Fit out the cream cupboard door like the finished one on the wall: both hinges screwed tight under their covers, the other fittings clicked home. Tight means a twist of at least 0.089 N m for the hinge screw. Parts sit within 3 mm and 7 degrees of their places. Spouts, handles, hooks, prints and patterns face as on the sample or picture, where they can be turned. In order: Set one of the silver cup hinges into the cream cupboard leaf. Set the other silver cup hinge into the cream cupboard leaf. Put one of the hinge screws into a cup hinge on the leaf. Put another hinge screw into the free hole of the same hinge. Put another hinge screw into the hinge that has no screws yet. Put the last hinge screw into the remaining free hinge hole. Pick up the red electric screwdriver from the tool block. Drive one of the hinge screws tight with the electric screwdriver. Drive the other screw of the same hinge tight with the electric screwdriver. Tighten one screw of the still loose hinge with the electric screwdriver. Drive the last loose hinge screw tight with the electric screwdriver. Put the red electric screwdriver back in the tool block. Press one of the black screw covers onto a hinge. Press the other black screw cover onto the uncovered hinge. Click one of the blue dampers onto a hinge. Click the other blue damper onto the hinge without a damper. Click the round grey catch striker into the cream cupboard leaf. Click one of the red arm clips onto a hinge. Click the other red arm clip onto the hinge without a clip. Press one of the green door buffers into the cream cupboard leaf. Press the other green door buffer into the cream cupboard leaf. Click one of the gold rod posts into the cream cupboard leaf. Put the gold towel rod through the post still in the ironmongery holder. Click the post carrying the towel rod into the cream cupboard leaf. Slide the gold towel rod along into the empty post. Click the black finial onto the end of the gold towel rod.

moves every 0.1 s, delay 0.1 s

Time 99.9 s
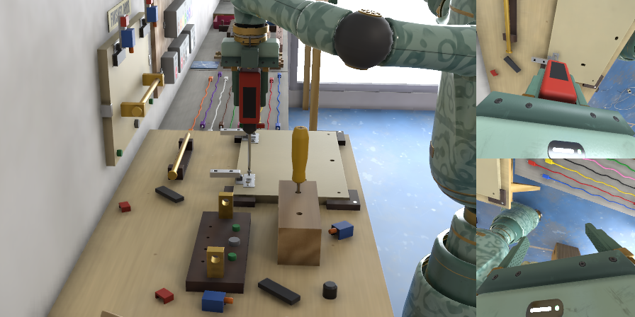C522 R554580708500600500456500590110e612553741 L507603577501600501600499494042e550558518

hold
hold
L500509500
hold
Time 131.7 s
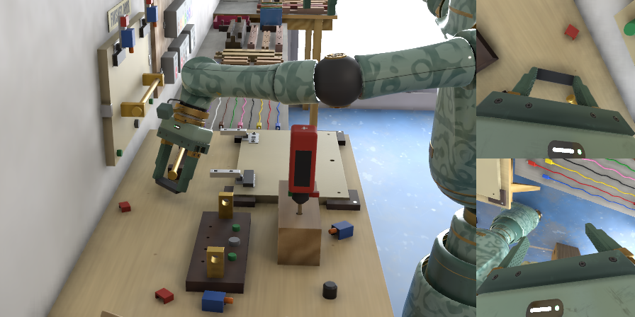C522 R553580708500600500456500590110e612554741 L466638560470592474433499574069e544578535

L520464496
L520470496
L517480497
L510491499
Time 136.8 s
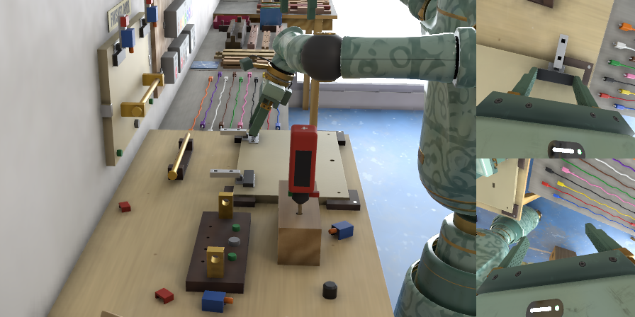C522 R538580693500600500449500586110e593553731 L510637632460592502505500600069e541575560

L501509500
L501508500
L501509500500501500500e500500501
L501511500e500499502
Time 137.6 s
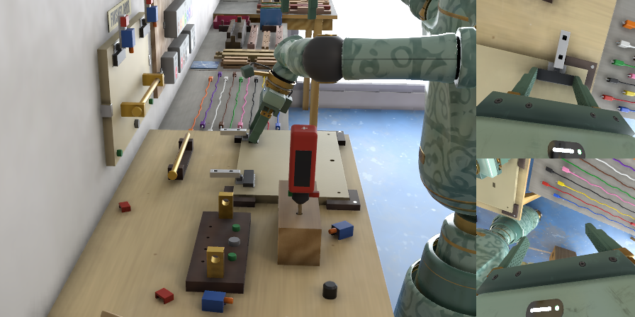C522 R538580693500600500449500586110e593553731 L510640632458591503505500600069e541576560

hold
L501510500
L501507500
L501503500
L501501500500500499513
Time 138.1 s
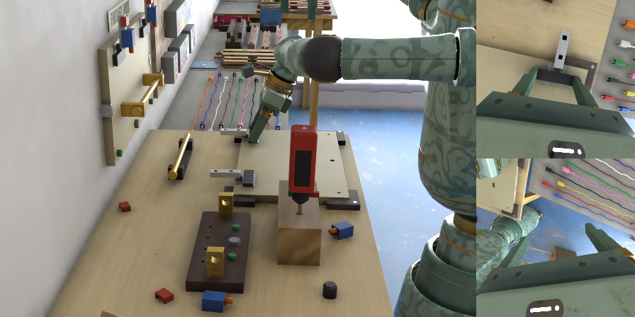C522 R538580693500600500449500586110e593554731 L510641632459591503506500600069e541576560

L501500500
hold
hold
hold
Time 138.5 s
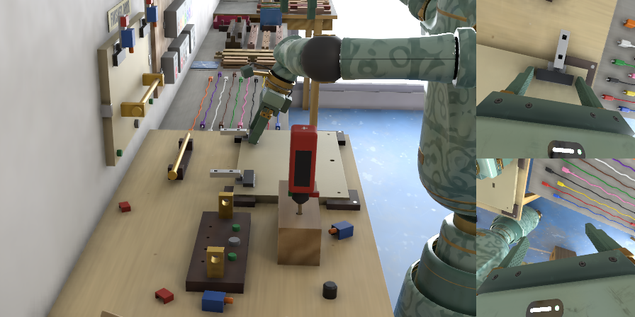C522 R538580693500600500449500586110e593553731 L510641632459591502505500600082e541576560

L500498500
L500496500
L501490499
L501484499
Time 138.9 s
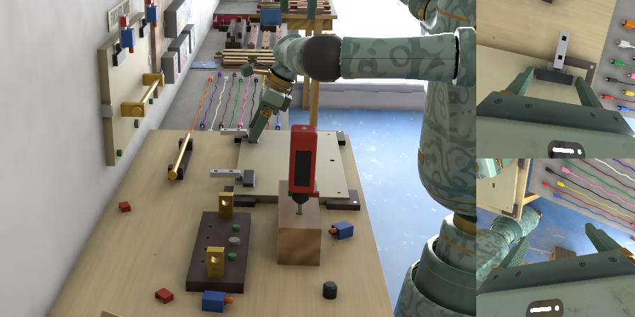C522 R538580693500600500449500586110e593553731 L510639632460591502506500600082e541575560

L503480496499502499500
L507480491497506499496
L515485479494513498500
L524491468491521496495
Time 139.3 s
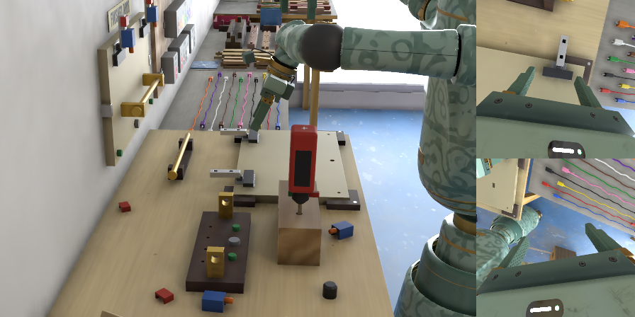C522 R538580693500600500449500586110e593553731 L512631629461592502513503599078e540569557

L531497457488528495500
L535501450487533495495
L533502446487536495500
L530502443487537494495
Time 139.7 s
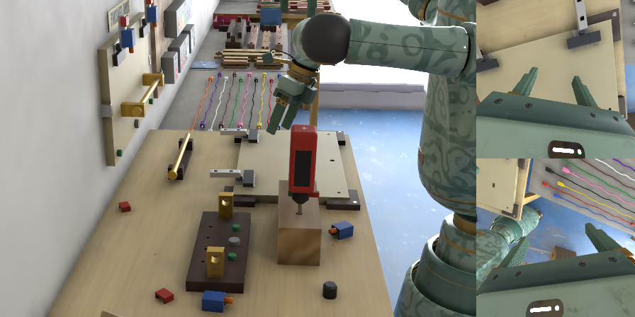C522 R538580693500600500449500586110e593553731 L526630610467595502554517582069e539562541

L526502441488538493500
L523502439488538493495
L522502439489538494500
L521502439491539494495
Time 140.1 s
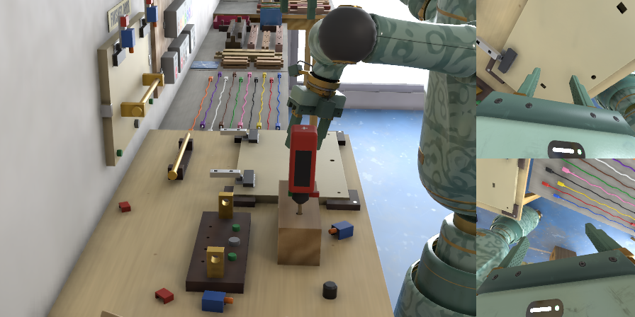C522 R538580693500600500449500586110e593554731 L536631584477597501591521536059e544555517

L521502439492539494500
L521502438492539493495
L521502438493540493500
L520502439494540494495e553513446
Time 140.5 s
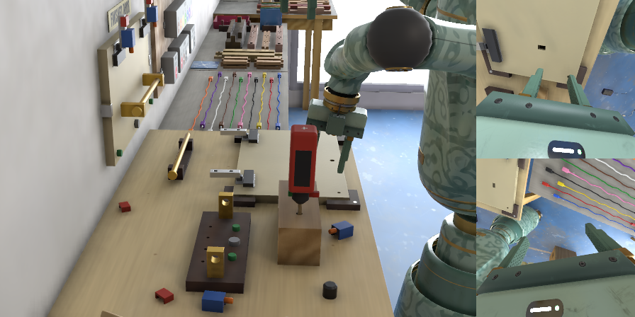C522 R538580693500600500449500586110e593554731 L544632561486599501598514484049e558551492

L520502440495539494500e560530447
L517502440496538494497e565537456
Re500500501 L508502446497532495500e556532470
L498503455497525496500
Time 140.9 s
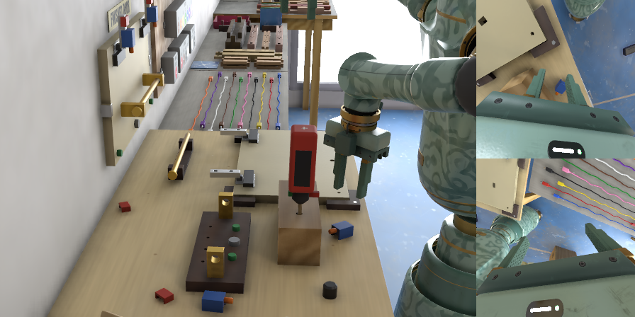C522 R538580693500600500449500586110e593554731 L553632532496600502568504427041e585562470

L489505469498516497500
L484506482498508498500
L488505491
L495503496
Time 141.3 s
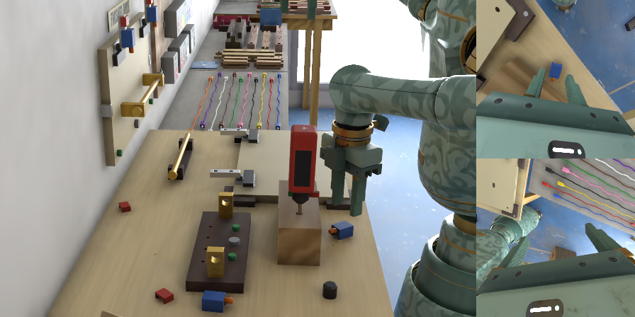C522 R538580693500600500449500586110e593554731 L548634521500600500551500414041e595567466

hold
L500501500500500500500
hold
hold
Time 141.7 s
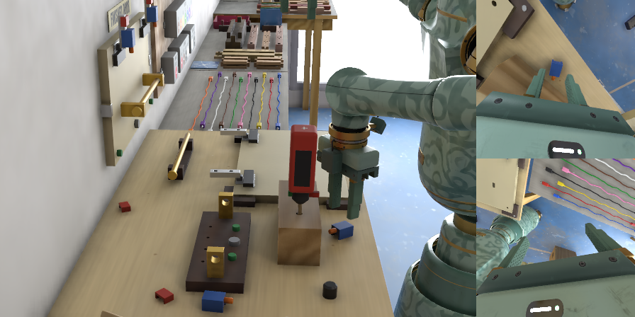C522 R538580693500600500449500586110e593554731 L547635520500600500551500414041e594567466

hold
L501502500
L501506500
L500512500
L500517500
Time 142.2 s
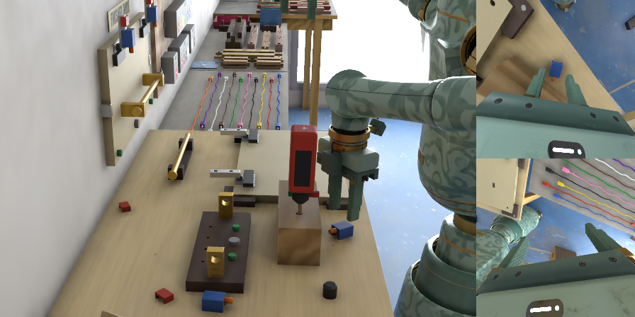C522 R538580693500600500449500586110e593554731 L547636520501600500552500414041e594567466

L500518500
L500516500
L501510500
L501504500500500500478
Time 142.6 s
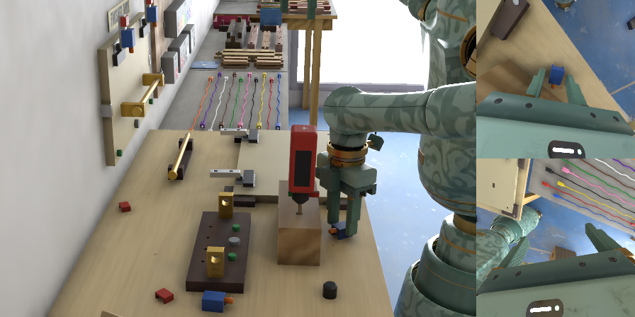C522 R538580693500600500449500586110e593554731 L547644520501600500552500414041e592568467

L501502500
hold
L500502500
L500502500500500500494
hold
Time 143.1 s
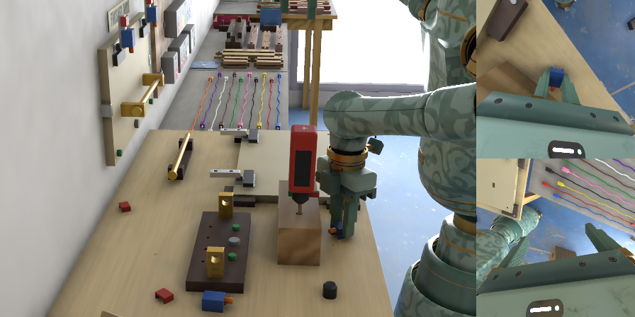C522 R538580693500600500449500586110e593554731 L547645520501600500552500414023e591569467

hold
L500500500
L500498500
L501491500
L501483500
L503475502
L505468504
